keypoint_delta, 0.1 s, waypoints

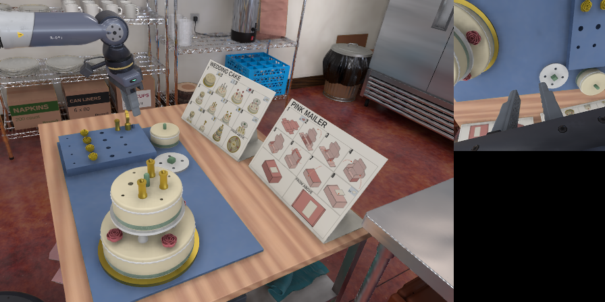R -227 424 855, 14 98 11, -64 0 77, 31. Base. Camera 1502, 5 53 84, 100 -9 0

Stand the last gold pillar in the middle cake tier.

R459510591500500496504500500 B500500500
